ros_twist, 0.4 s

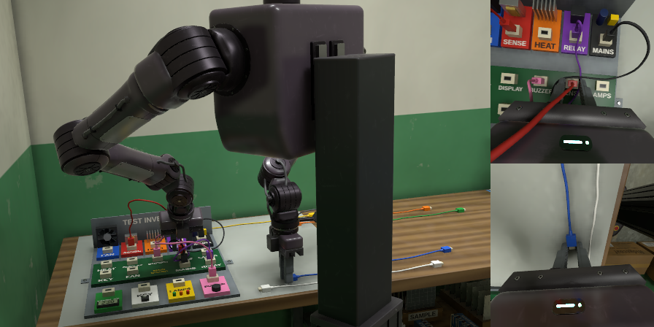R 173 -138 854, 1 0 -100, -87 49 -1, 17. L 471 -53 894, 39 -27 -88, -58 -82 0, 28. Base. Camera -612 840 1442, 66 -71 -23, -74 -67 -5

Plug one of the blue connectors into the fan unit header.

right_twist: {linear: {x: 0.009, y: 0.001, z: 0.074}, angular: {x: 0.09, y: 0.04, z: -0.20}}
right_gripper: {position: 0.000}
left_twist: {linear: {x: -0.019, y: 0.014, z: 0.051}, angular: {x: 0.00, y: 0.00, z: 0.00}}
left_gripper: {position: 0.034}
cmd_vel: {linear: {x: 0.000, y: 0.000}, angular: {z: 0.000}}
